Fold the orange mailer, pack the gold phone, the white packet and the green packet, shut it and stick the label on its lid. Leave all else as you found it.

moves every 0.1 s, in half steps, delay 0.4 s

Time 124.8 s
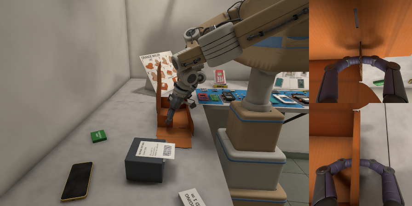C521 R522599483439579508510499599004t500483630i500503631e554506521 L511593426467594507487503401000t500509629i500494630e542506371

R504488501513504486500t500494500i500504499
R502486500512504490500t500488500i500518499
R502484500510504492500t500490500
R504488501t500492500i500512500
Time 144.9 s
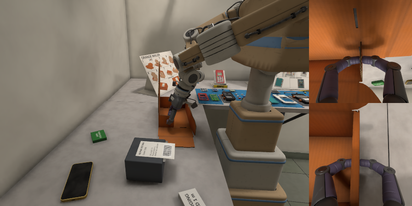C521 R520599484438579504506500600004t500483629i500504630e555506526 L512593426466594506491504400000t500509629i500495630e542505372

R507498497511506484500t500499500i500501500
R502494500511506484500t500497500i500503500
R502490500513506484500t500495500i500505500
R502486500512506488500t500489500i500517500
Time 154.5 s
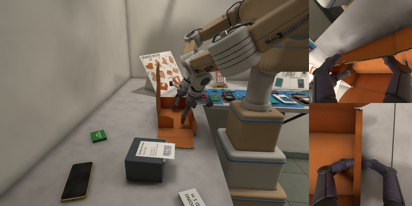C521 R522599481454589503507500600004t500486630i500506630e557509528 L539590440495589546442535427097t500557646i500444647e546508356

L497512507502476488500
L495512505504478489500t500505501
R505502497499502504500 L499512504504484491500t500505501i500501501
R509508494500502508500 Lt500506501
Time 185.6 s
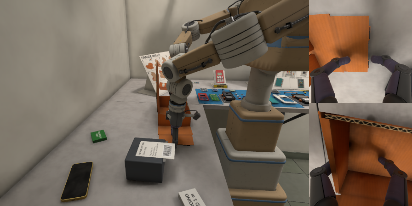C521 R521595475484599506508508401087t500447646i500551646e550496513 L516598397495599511496511401043t500530630i500470630e545502350

R507512497t500502500 L503494525533502498500t500495501
R505512497i500504502 L503492519533502498500t500492501
Rt500504501i500506502 L503488517529502499500t500489501
R504512499t500505501i500507502 L503488519522502500500t500487500
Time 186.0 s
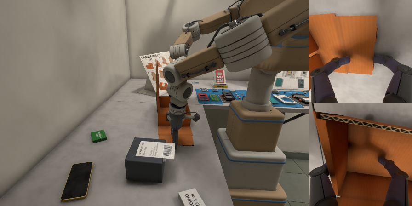C521 R521596475484599504508505400086t500446646i500550645e550497514 L516599401495598520497520402049t500536630i500470630e547504349

Ri500508502 L503490519t500485499
Rt500506501i500510502 L502490521t500483498
Rt500507501i500511502 L502490521t500481497
Rt500508501i500512502 L502490521t500479495
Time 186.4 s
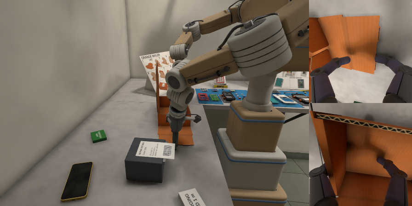C521 R521596474484599504508505400086t500445646i500547646e550497514 L516597401496593537496537407052t500539631i500470630e550504341

Ri500513502 L504488521t500478495
Rt500508500 L504486523t500478494e496494499
Rt500509500i500514501 L504484523t500477493e493494503
Ri500515500 L503484525t500477492
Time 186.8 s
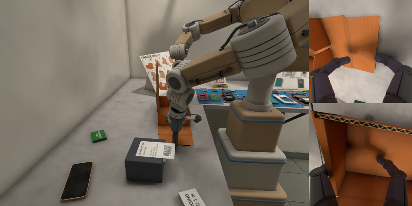C521 R521595474484599504508505400085t500445646i500547646e550497514 L517596401496592539496539408051t500539633i500470630e551504339

Rt500509500i500516500 L503482527t500476491
Rt500510500i500517500 L503480527t500477491
Ri500518500 L503478527t500478491
R505514495i500519500 L503474529502500500500t500481492
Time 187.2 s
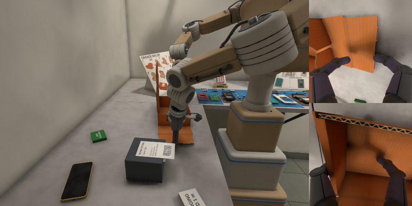C521 R521595475484599503509504400085t500446646i500547647e550497515 L517594400496592539496538408049t500536634i500470630e551503338

R507514495i500519499 L504474535498500500500
R507514497t500511501i500520499 L506482534492500500500t500494501
L505486525488500500500t500500503
Ri500519499 L504484501490500500500t500505505
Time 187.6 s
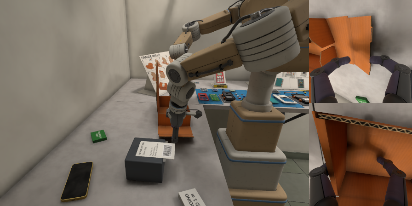C521 R521595475484599503509504400085t500446646i500548647e550497515 L516591401496592539496539408037t500524626i500470630e551501337

R507514493t500507500i500518498 L502490476492500500500t500508506
Ri500517498 L501522453494500501500t500509506
R508514501i500509500 L500552445494500501500t500511504
Rt500503500i500491502 L501542462t500509502
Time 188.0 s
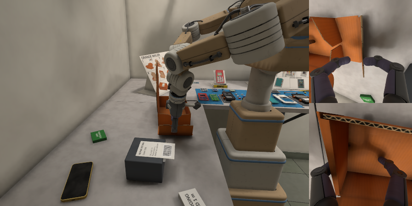C521 R521595476484599503508504400085t500450646i500551647e550497515 L517586406496594533496532405027t500515623i500470630e547499341

R508512501t500506500i500480501 L501514486t500506501
R508512501t500511499i500474500
Rt500510499i500477501
Rt500509499i500480501
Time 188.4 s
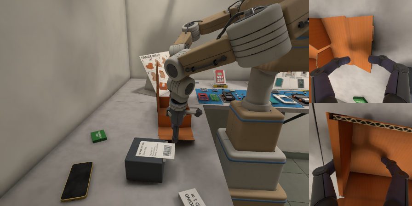C521 R521595475484599503508504400085t500456646i500558646e550497515 L517593397496596528496528404039t500526630i500470630e549500339

Rt500506499i500486501
Rt500503499i500490501
Rt500502500i500493501
Rt500501500i500495501 L502508500
Rt500500501i500497501 L502526500498498500500
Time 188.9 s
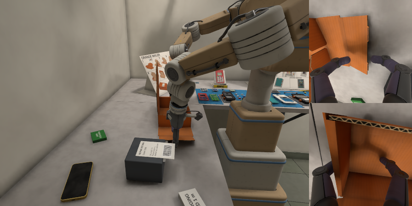C521 R521595475484599503508504400083t500455646i500555646e550497515 L516594396495596528496528404043t500530630i500470630e550501339

Rt500499500i500497502 L503528507
Rt500501500i500496502 L505514517
Ri500497502 L503502525500500500500
Rt500499500 L503494529
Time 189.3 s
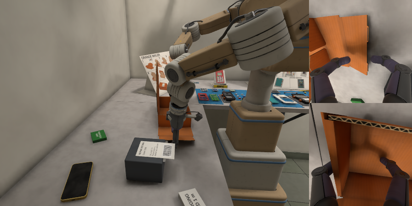C521 R521596475484599503508504400085t500454646i500555645e550497514 L516595396495596528496528404043t500530630i500470630e550501339

Rt500501500 L505486527502506502500t500503501i500497501
L508474522503516505500
Rt500496500 L509466518503522507500t500504503i500496503
Rt500500499 L509462516502522509500t500502502e493478493
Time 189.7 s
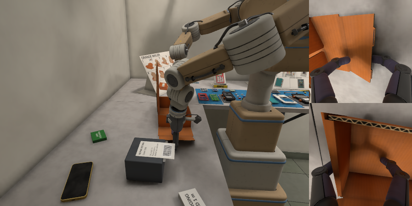C521 R521596475484599503508504400085t500453646i500555645e550497514 L517599399496596527497527404043t500530630i500470630e549504342

Rt500496500 L509462516502520509500t500503504i500497504e494476491
Rt500496500i500496502 L509462516505518507500
Ri500495502 L511462518504520509500t500505504i500496505
Rt500498500i500494502 L514460521504524511500t500502502i500497504
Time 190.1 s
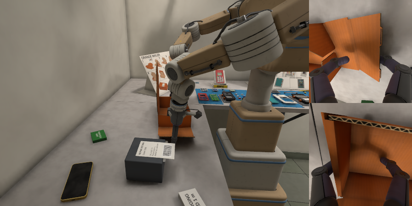C521 R521596475484599503508504400087t500452646i500555645e550497514 L518593404495595530484529405050t500534632i500467632e548502343

L516460523502526513500t500502503i500495507
Ri500493502 L516460525501528514500t500497501
Ri500493503 L516462525501528516500t500497503i500495507
Ri500492503 L517466528501530518500t500495503
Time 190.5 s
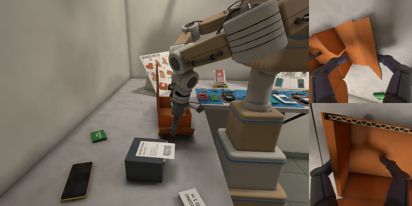C521 R521596475484599503508504400090t500448646i500555645e550498514 L519586407493594533469530410060t500539637i500463637e548498340

L519470530501532518500t500499503i500496503
Ri500492503 L518470532499532518500t500499503
L519474530499530518500t500502503i500496501
Ri500491502 L515484527497526516500t500502502
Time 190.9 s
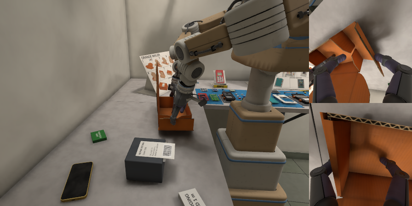C521 R521596474484599503508504400089t500448646i500554646e550498514 L522578412490593536448525419066t500540640i500457644e547495339

Ri500491502 L514490525497522514500t500504502i500496500
L512492525497522514500t500504502
Ri500490502 L514494525499522514500t500506502i500497500
L514494525499522514500t500505501
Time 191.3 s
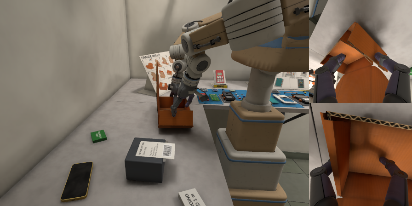C521 R521595474484599502508504400089t500448646i500554647e550497515 L526573418486591538428516433073t500543644i500453647e546493340

L514496525497524516500t500508500i500495500
L513500527495528517500t500507500i500496500e490498521
Ri500489502 L515504529494532519500t500509500i500494500e492502523
L513504529494534519500i500496500e494504521
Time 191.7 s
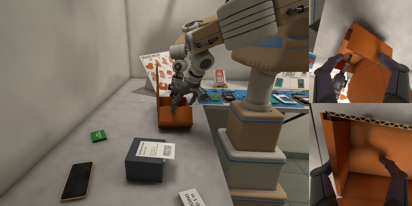C521 R521595474484599502508504400089t500448646i500553646e550497515 L528571423482590539417507445083t500549647i500450647e544493343

L512504523495532517500e495504515
L508506512493532513500t500502499
Ri500488502 L503508505494532509500t500500499
L502506502495530507500t500498499
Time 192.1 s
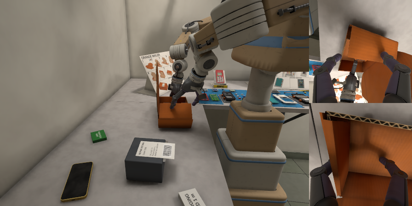C521 R521595474484599502508504400089t500448646i500553646e550497514 L530572428479589540407494464097t500559647i500445647e542493348

L502506502493530507500
Ri500488502 L504506503493530507500t500497500
Ri500488502 L502508502492530509500i500499500
Ri500487502 L502508498490528510500t500497501
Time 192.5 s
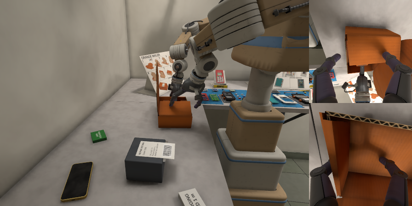C521 R521595474484599502508504400088t500448646i500553646e550497514 L531573430480589541402484487101t500561646i500443647e542493350

L501508496490526510500t500498501i500498500
L501508496490526508500
L501508496488526508500t500500501i500498500
L501510496488526510500
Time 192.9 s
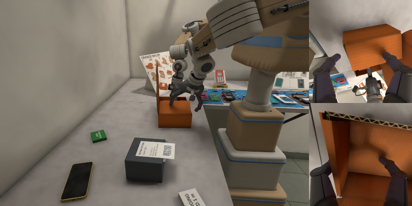C521 R521595474484599502508504400088t500448646i500553647e550497514 L531575430483590540403477510101t500561645i500443647e541493351

Ri500487501 L499510496488526510500t500500501i500497500
L497512495486528510500
L497512493484530507500t500501500i500497499
Ri500487501 L497514493482532507500t500501500e490486529
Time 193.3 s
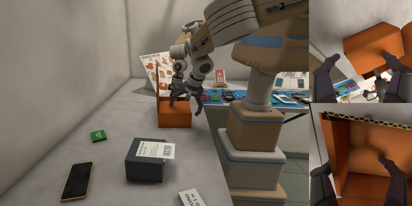C521 R521595474484599502508504400088t500448646i500553647e550497514 L531577429484592536409472530103t500561646i500441647e540491353

L495512495484528507500t500495500i500503500
L494508501491520506500t500490501i500509502
Ri500486502 L497504504495512505500t500486501i500516502
Lt500499500i500499500
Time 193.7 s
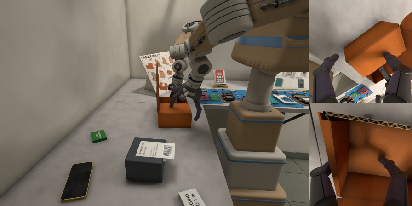C521 R521595474484599502508504400087t500448646i500552646e550497514 L530580427485594530419471551108t500564646i500439647e539490356

L502500500
hold
Lt500503500
hold
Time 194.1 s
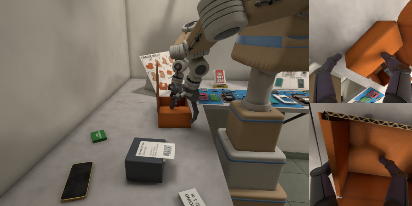C521 R521596474484599502508504400088t500448646i500553646e550497514 L529582427484595527428470563091t500557646i500448648e538489360

Ri500485502 L499498504498500500500t500501500
L497500504498506502500t500492501i500510501
L493502503497512506500t500485501i500521501
L493504503495514507500t500477500i500532499
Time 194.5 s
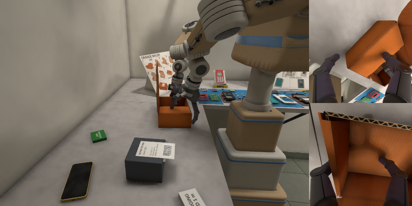C521 R521595474484599502508504400088t500448646i500552646e550497514 L529582426484595527428470563103t500560646i500441647e538489360

L495504503495514507500t500477499i500529497
L495504503495512505500t500479497i500523495
L493504503495514505500t500509500i500483500
L491504504495514507500t500515500i500485500
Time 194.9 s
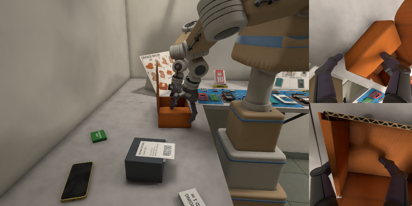C521 R521595474484599502508504400087t500448646i500552646e550497514 L527582427483595526433469567084t500554647i500453648e538489361

L491502504495512507500t500512500i500479501
Ri500485502 L493502505495512507500t500503500i500492500
L493504505495510505500t500498500i500498500
L497506506496500501500t500494500i500509499
